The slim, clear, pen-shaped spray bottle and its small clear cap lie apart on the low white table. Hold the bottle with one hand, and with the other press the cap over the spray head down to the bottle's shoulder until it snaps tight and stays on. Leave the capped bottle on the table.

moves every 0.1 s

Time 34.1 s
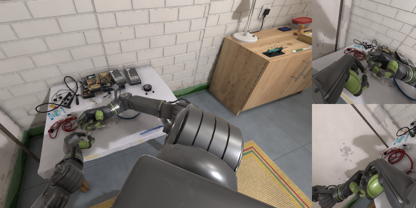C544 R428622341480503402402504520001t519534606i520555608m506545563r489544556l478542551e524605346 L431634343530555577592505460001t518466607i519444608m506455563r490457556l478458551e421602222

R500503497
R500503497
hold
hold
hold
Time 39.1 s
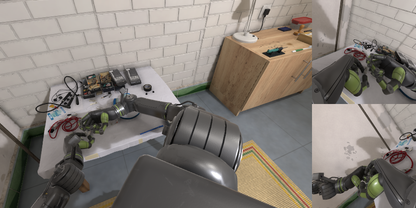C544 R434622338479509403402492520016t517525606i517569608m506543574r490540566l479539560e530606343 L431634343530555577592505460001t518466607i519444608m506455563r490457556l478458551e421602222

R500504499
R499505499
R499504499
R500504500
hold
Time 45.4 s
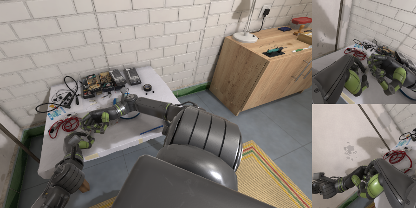C544 R435622339479509403402492520016t517525606i517569608m506543574r490540566l479539560e530606343 L431634343530555577592505460001t517466606i520444608m506455563r490457556l478458551e421602222

R500505500
R500505500
hold
Lt502490495
R500503499
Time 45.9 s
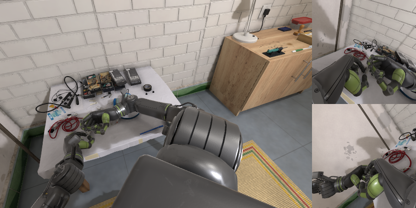C544 R434624339479509403402492520016t517525606i517569607m506543574r490540566l479539560e529607343 L431634344530555577592505460001t517466606i520444608m506455563r490457556l478458551e421602222

hold
Lt501493496i500507496
Lt500497499i500503499
Lt500501500i501499500
Lt500503500i501497500
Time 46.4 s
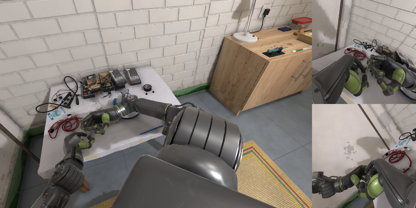C544 R434624339479509403402492520016t517525606i517569607m506543574r490540566l479539560e529607343 L431635343530556577592505460001t518466607i520444608m506455563r490457556l478458551e421602222

Lt500506500i500494500
Ri500501501 Li499492500m500501505r500502503l501502502
Lt500502500i498494500m500500506r500501503l500501503
Ri499501501 Lm500500506r500502506l500502505
Lm500500506r500500504
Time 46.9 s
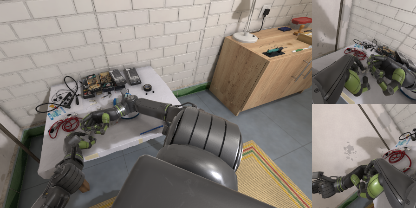C544 R434624339479509403402492520016t517525606i518569608m506543574r490540566l479539560e529607343 L431635343530555577592505460010t518471606i518435608m506456569r490459560l478460554e421602222

Ri499500500 L501501501m500501505r500500502
L503501503r500500502l500500502
hold
Lr500500502l501500502
L499501500r500500502
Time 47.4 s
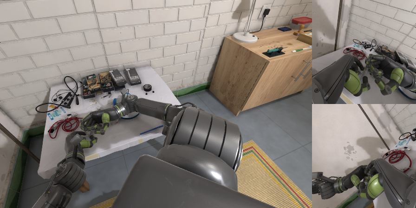C544 R434624339479509403402492520016t517525606i517569608m506543574r490540566l479539560e529607343 L432635344530555578592505460010t518471606i518435608m506457574r490459564l478460558e422602223

hold
Lr500501501l500500501
Lr500501501
hold
Ri499499500 Lt499495500i500505500
hold
Lt500496500i500505500
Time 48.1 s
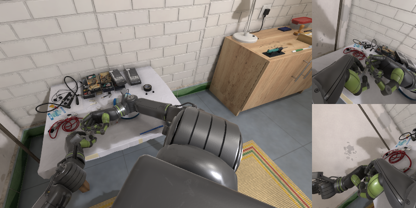C544 R434623339479509403402492520016t517525606i517568608m506543574r490540566l479539560e529607343 L431634344530555578592506460004t517467606i518439608m506457574r490460566l479461560e422602223

Ri499500500 Li500506500
Li501506500
Lt500503499i500501499
Ri499501500 Lt500499498i500502497r500500499l500500499
Lt501495497i501505496m500500497r500500497l500500497
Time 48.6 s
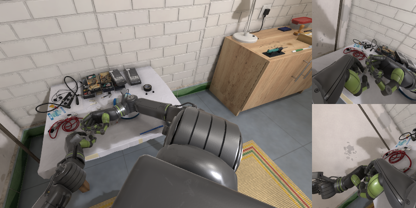C544 R434623339479509403402492520016t517525606i517568608m506543574r490540566l479539560e529607343 L431635344530555578592505460003t517468606i518443608m506457574r490460566l479461560e422602223

Lt501493497i502507496l501500497
Lm500500497r500500497
Lt500494497i501508496m500500497r500500497l501499498
Lm500500497r500500497l501500498
Lm500500497r500500497l500500498
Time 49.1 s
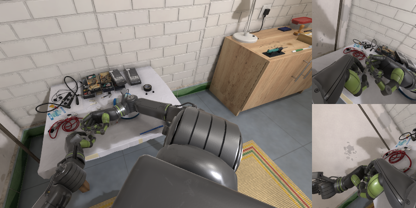C544 R434623339479509403402492520016t517525606i517569607m506543574r490540566l479539560e529607343 L431635344530555578592505460001t517466606i518443608m506457569r490460561l479460555e422602223

Li502509496m500500497r500500497l500500498
R500506499i499501501
R500508499 Lt501494497m500500497r500499498l500499498
R500510499
R501511499
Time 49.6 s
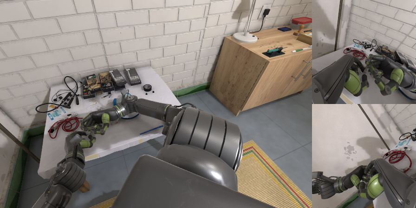C544 R434624339479509403403491520016t517525606i518568608m506543574r490540566l479539560e529607342 L431635344530555578592505460001t518466606i519443609m507457565r491460558l479459552e422602223

Ri498502501 Lm500499499r499499499l500499499
hold
hold
R500506499i497502501 Li501509494m500499499r500499499
R500502499
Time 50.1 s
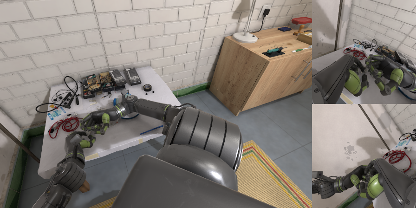C544 R434624339479509403403491520016t517525606i517569608m506543574r490540566l479539560e529607342 L431635345530555578592505460001t518466606i519443609m506455563r490458556l478458551e422602223

R501499499
R501496499
R500493499i498501500
R499492499i500499499
hold
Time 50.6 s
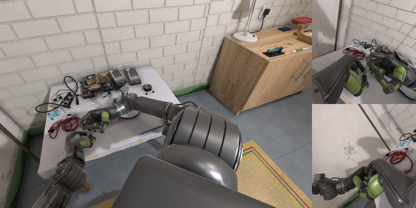C544 R435621339479509403402492520017t517525606i517570608m506543574r490540566l479539560e530606343 L431634344530555578592505460001t518466606i519443609m506455562r490458556l478458551e422602223

R500499500
Ri500499500
hold
R500499502
R503493512
R506485524501500501500e497487512
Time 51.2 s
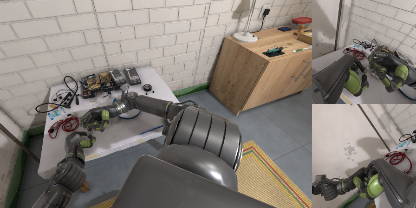C544 R435620340479509403402493520016t517525606i517569608m506543574r490540566l479539560e530605344 L431634344530555578592505460001t518466606i519443609m506455562r490458556l478458551e422602223

R508478530506499508500e493488512
R510476530511497515500e487497505
R511480521515496519500e486502501
R510485511516496521500e490501501 L500499499
R508488504516496522500e492500501 L500488499500500497500
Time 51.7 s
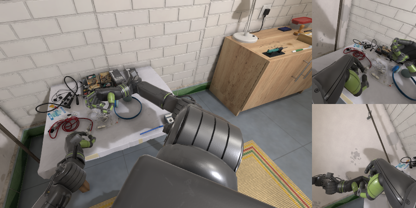C544 R441609354479523405408462511016t517525606i517569608m506543574r490540566l479539560e525602347 L431634344530555577592505460001t518466606i519443609m506455562r490458556l478458551e422602223

R507489501517496523500 L501474499501500494500
R508491500517496523500 L502467498503499487500
R508492499516496522500 L503468497504498479500e488491495
R507492497516496522500 L503471497504498476500e487489495
R507493496517496522500 L503475497504499475500e487486496
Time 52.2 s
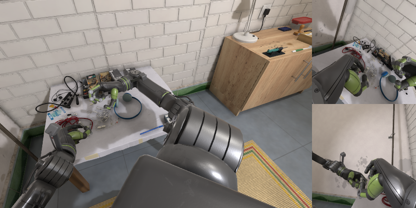C544 R444604355471542414433427487016t517525606i517569608m506543574r490540566l479539560e522603347 L433618343542541581591480463001t518466606i519443609m506455562r490458556l478458551e416597221

R507494496517496522500 L504478496504499475500e490490495
R507494496517495522500 L503480496504498476500e497501493
R507495495516495522500e501498502 L504482496504498476500e501507494
R507495495516496522500e504498502 L504482496504499476500e501506494
R507495494517496522500 L503483497504499478500e501505495
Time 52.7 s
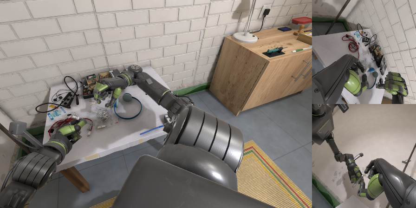C544 R448601353456552427470415457016t517525606i517569608m506543574r490540566l479539560e522603347 L436606342552512584574443463001t518466606i519443609m506455562r490458556l478458551e414597218

R507495494517496522500 L503485497503499481500e501504497
R507496494516496522500 L502489498503499485500e501503498
R506496494516496522500 L502493498502499490500
R505497494517496522500e502501499 L501497499501500495500
R504498493517495522500e508496502
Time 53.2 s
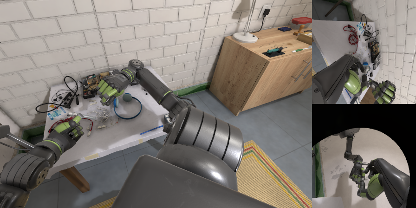C544 R451598351440552439505426433016t517525606i517569608m506543574r490540566l479539560e523605346 L437599341552496586559429462001t518466606i519443609m506455562r490458556l478458551e415598216

R503498492516495522500e510495503 L500501499
R502499491516496522500e511496502
R498501490516496522500e509497500
R493503487515496520500e506498500
R487506486510497513500e502498501
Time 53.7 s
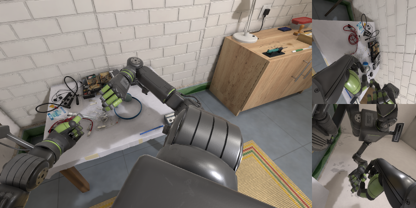C544 R450597347425540448536459416016t517525606i517569608m506543574r490540566l479539560e528603346 L437599341552496585558429461001t518466606i519443609m506455562r490458556l478458551e415598216

R484508488e497500501 Lt501494498i502509494r500499500
R487507491
R492505494
R496502497
R498501499
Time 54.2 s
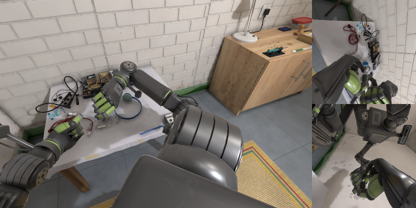C544 R444600342423538449540467415016t517525606i517569608m506543574r490540566l479539560e527603346 L437599341552496585558429461001t518466606i520444608m506455562r490457556l478458551e415598216

hold
hold
R492502497504498502500
R483503495507497504500
R481505493506497503500
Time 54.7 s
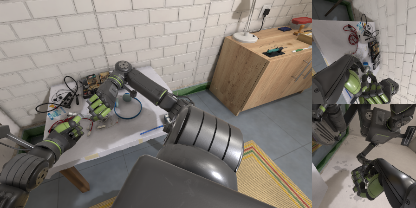C544 R439601340423538449544474414016t517525606i517569608m506543574r490540566l479539560e523604346 L437599341552496585558429461001t518466606i520444608m506455562r490457556l478458551e415598216

R484506492504498502500
R490504495
hold
hold
R500501499
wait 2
Rt500505500i501495500
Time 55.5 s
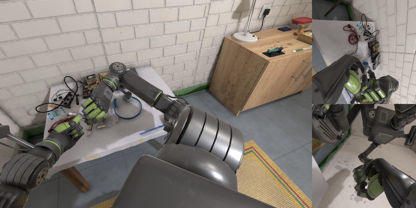C544 R436602338423538449545476414016t517525606i517569608m506543574r490540566l479539560e519604346 L437599341552496585558429461001t518466606i520444608m506455562r490457556l478458551e415598216

hold
Ri500495500
Rt500502500i500495500
Ri500495500
Rt500502500i501495500
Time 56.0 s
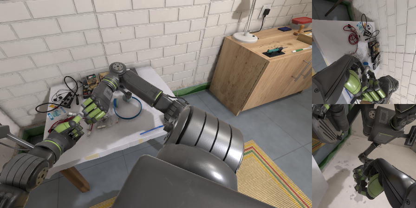C544 R436602338423538449545476414007t517530607i518561608m506543574r490540566l479539560e519604346 L437599341552496585558429461001t518466606i520444608m506455562r490457556l478458551e415598216

Rt500503500i501495500
Rt500504500i501495500
Rt500504500i500495500
Rt500500499i500499499
Rt500501498i500497497m500500499r500500499l500500499
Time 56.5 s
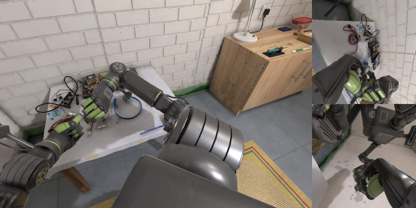C544 R436602338423538449545476414001t517533607i518556609m506543574r490540566l479539560e519604346 L437599341552496585558429461001t518466606i520444608m506455562r490457556l478458551e415598216

Rt501503498i501496497m500500497r500500497l500500497
hold
Rm500500497r500500497l501500497
Rt500503499i500496499m500500497r500500497
Rm500500497r500500497l501501498
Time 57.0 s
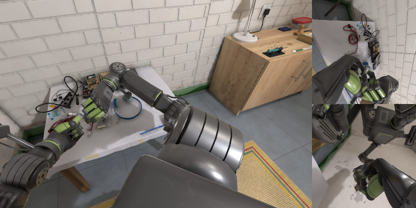C544 R436602338423538449545476414000t518534606i519555608m506543570r490540562l479539556e519604346 L437599341552496585558429461001t518466606i520444608m506455562r490457556l478458551e415598216

Ri501496498m500500497r500500497l500501498
Rt500502499i500498499m500500499r500500499l500500499
Rt500500499i500500499m500500502r500500502l500499501
Rt500498500i500502500r500500502
Rt500495502i499504500
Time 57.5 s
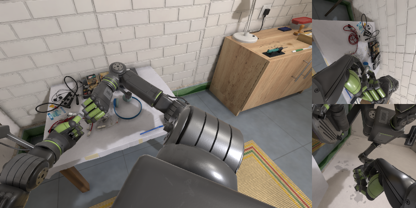C544 R436602338423538449545476414002t518533606i519557608m507543569r490539562l479539555e519604346 L437599341552496585558429461001t518466606i520444608m506455562r490457556l478458551e415598216

Rt500493502i499508500m500500502r500500501l500500502 Lt502494497
Rt500496500m500500502r500500502
Rt500500499m500500502r500501503l500500503
Rt500502499m500500502r500500502
R501500500m500500502r500500502
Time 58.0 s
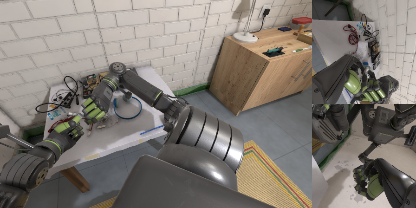C544 R436602338423538449545476414010t518529607i518564608m507543572r490540565l478539558e519604346 L437599341552496585558429461002t518466606i520444608m506455562r490457556l478458551e415598216

R501498501m500500502r500500501l500500501
R501498501
hold
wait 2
Rt500505500i501495500
hold
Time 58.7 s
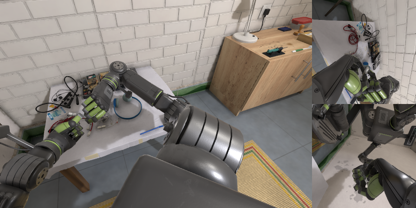C544 R436601339423538449545476414008t518530607i518563608m507543574r490540566l478539559e519604346 L437599341552496585558429461002t518466606i520444608m506455562r490457556l478458551e415598216

Ri501495500
Ri500495500
Rt500497500i500495500
Rt500498499i500499499
Rt500502498i500498498m500500499r500501499l501500499
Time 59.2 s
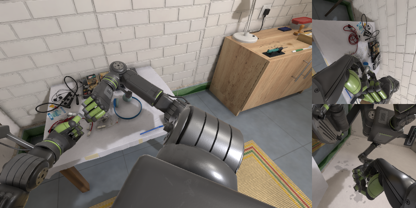C544 R436601339423538449545476414003t517532607i518557608m507543574r490540566l478539559e519604346 L437599341552496585558429461002t518466606i520444608m506455562r490457556l478458551e415598216

Rt501504498i501497497m500500497r500500497l501501497
hold
Rt500504499i501495498m500500497r500500497l501500497
Rt500503499m500500497r500500497l500500498
Rm500500497r500500497l500500498
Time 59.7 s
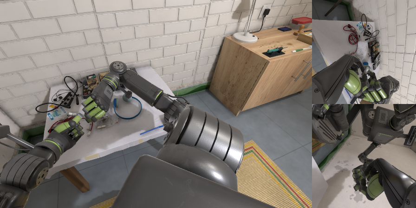C544 R436601339423538449545476414001t518534606i519557607m507543570r491540561l479540555e519604346 L437599341552496585558429461002t518466606i520444608m506455562r490457556l478458551e415598216

Rm500500497r500500497l500500498
Rt500506498i501493497m500500497r500500497l500501498 Lt501497499i500504497
Rt500506497m500500497r500501498l500501498 Lt499500500i500501500
Rt501507497i502492496m500500497 Lt500502500i500498500
Rt501508497m500501498r499501499l500501499 Lt500505502i500496500
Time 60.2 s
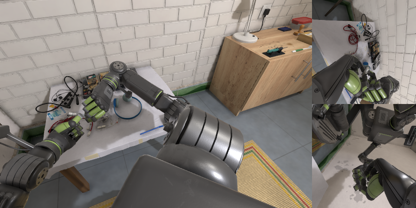C544 R436601339423538449545476414000t518534606i519556608m507543565r491540558l479541552e519604346 L437599341552496585558429461003t518467606i519443609m506455562r490457556l478458551e415598216

Ri501492496m500501498r499501499l500501499 Lt499511500i499488499m500501503r500501502l500501501
Li498489499m500501506r500502504l500502504
Lt499503499r500501503l500501503
Rr500501499 Li499498500m500500506r500501506l501501505
Lm500500506r500501505l501501504
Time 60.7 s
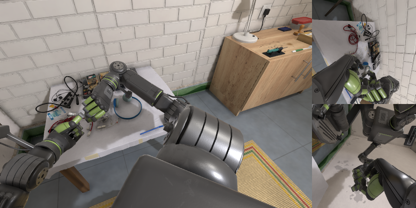C544 R436601339423538449545476414001t517535606i519556608m507544563r490542557l478542551e519604346 L437599341552496585558429461017t517476607i517431607m506456569r490459561l478460555e415598216

Lr500501505l501501504
Lr500500502l500500502
Lm500500501r500500501
hold
L496501494
L490501484
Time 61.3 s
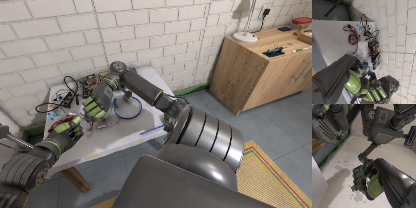C544 R436601339423538449545476414001t517535606i519556608m507544563r490542556l478542551e519604346 L437599341552496585558429461016t517475606i517431608m506456574r490460566l479461559e414598215

L485499471
L484495462e484498463
R504502506500504498500 L486489457e483494460
R510504517499510496500 L490483456e485492460
R517507529498516494500 L493482460e488491464
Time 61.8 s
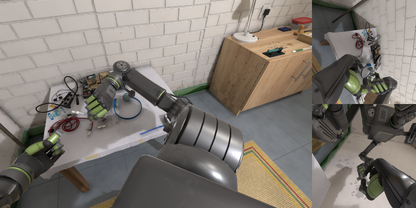C544 R438602343421540454538474411001t517535606i519556608m507544563r490542556l478542551e523604347 L429595320551496586558428462016t517475606i517431608m506456574r490460566l479461559e407597196

R522509538498521492500 L495485468e491491471
R525510543498524491500 L497490479
R525510545498525491500 L499496490
R524511545498525491500e529493495
R523510545498525491500e525492496
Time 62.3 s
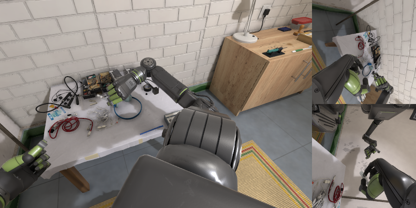C544 R451608368416553490491468406001t517535606i519556608m507544563r490542556l478542551e540600345 L427590310552496586558428462016t517475606i517431608m506456574r490460566l479461559e404595187

R523510545498525490500e521493496
R523510545498525490500e518494495
R523510545498525491500e515493497
R523510546498525491500e513492498
R522510546498525491500e510492500
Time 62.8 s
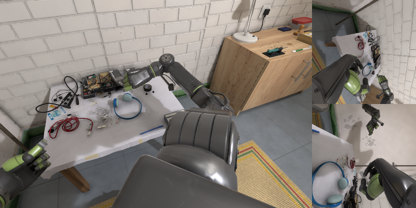C544 R464613392428566521448469421001t517535606i519556608m507544563r490542556l478542551e549596343 L427590310552496585558428461016t517475606i517431608m506456574r490460566l479461559e404595187

R522510546498525490500e508490502
R522510546498525490500e506489504
R521510546498526491500e504488506
R521511547498526491500e501486508
R521511547498525490500e497483511
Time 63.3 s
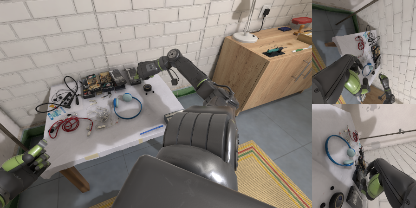C544 R477619419458578546413478457001t517535606i519556608m507544563r490542556l478542551e551590346 L427590310552496585558428462016t517475606i517431608m506456574r490460566l479461559e404595187

R520511547498525490500e493481514
R520511547498525490500e489479517
R519515545499523491500e484481517
R517520538499520493500
R515524532499517494500
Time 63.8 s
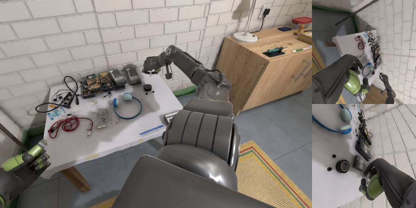C544 R490627445495585553400494500001t517535606i519556608m507544563r490542556l478542551e544580355 L427590310552496586558428462016t517475606i517431608m506456574r490460566l479461559e404595187

R509527522500511496500
R504529511500505497500
R500527503
R499520500
R499514499501500500500
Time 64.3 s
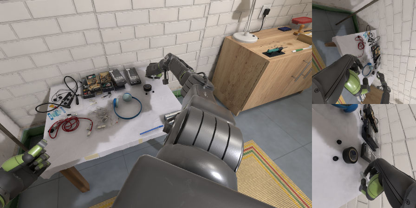C544 R494641453507586551401500514001t517535606i519556608m507544563r490542556l478542551e532584356 L427590310552496586558428462016t517475606i517431608m506456574r490460566l479461559e404595187

R499510499
R499505500
hold
hold
R500501499
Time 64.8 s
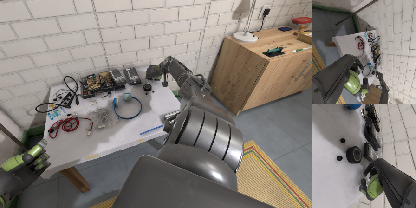C544 R494644453507585552401500514001t517535606i519556608m507544563r490542556l478542551e531586356 L427590310552496585558428462016t517475606i517431608m506456574r490460566l479461559e404595187

hold
hold
R502500500
R503501499
R504502499
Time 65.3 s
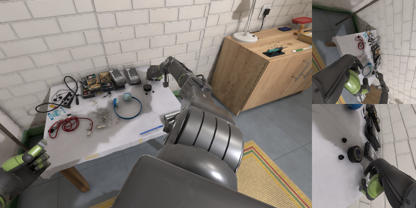C544 R495645452507585552401500514001t517535606i519556608m507544563r490542556l478542551e531586356 L427590310552496585558428462016t517475606i517431608m506456574r490460566l479461559e404595187

R504502500
R504502499
R503503499
R502503500
R500504500
